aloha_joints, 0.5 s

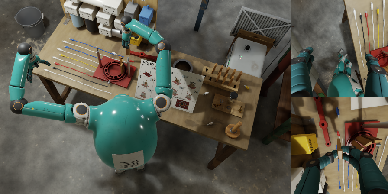R joints 125 41 -98 64 -61 88 74, 573 -93 202, -2 0 -100, -87 49 2, 6, tips 0 -11 145, 12 12 146, -12 12 146. L joints 101 108 -57 97 -68 114 -29, 361 469 315, 1 0 -100, 64 -77 1, 126, tips 0 75 145, 12 -74 147, -12 -74 147. Torso joints 456. Base. Camera -593 0 1771, 43 -9 -90, -15 -99 3
[1.768, 1.879, -0.995, 1.701, -1.187, 1.993, -0.512, 1.00, 0.000, 0.075, 0.145, 0.012, -0.074, 0.147, -0.012, -0.074, 0.147, 2.178, 0.723, -1.714, 1.116, -1.057, 1.528, 1.295, 0.04, 0.000, -0.011, 0.145, 0.012, 0.012, 0.146, -0.012, 0.012, 0.146, 0.456, 0.000, 0.000, 0.000]

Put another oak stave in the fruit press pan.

[1.768, 1.878, -0.995, 1.700, -1.186, 1.992, -0.512, 1.00, 0.000, 0.075, 0.145, 0.012, -0.074, 0.147, -0.012, -0.074, 0.147, 2.228, 0.566, -1.719, 1.131, -1.018, 1.475, 1.459, 0.00, 0.000, 0.015, 0.129, 0.012, -0.010, 0.136, -0.012, -0.010, 0.135, 0.456, 0.000, 0.000, 0.000]
